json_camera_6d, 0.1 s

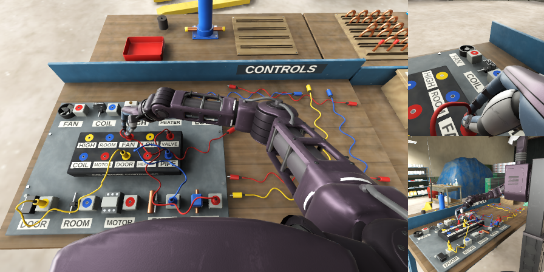R -247 -18 589, -44 72 53, -67 -66 35, 0, tips 13 29 105, 14 45 106, 5 37 62, -8 33 55, -18 33 50. Base. Head 0 62. Camera 607, 0 -47 -88
{"arm": {"position": [-0.247, -0.018, 0.589], "rotation": [-0.600, 0.199, -0.775, -0.666, -0.662, 0.345], "gripper": 0.000, "thumb": [0.013, 0.029, 0.105], "index": [0.014, 0.045, 0.106], "middle": [0.005, 0.037, 0.062], "ring": [-0.008, 0.033, 0.055], "little": [-0.018, 0.033, 0.050]}, "base": [0.000, 0.000, 0.000], "head": [-0.001, 1.083]}

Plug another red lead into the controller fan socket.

{"arm": {"position": [-0.248, -0.018, 0.592], "rotation": [-0.600, 0.198, -0.775, -0.666, -0.662, 0.346], "gripper": 0.000, "thumb": [0.014, 0.035, 0.103], "index": [0.015, 0.041, 0.104], "middle": [0.005, 0.037, 0.059], "ring": [-0.008, 0.033, 0.052], "little": [-0.017, 0.033, 0.048]}, "base": [0.000, 0.000, 0.000], "head": [0.002, 1.082]}
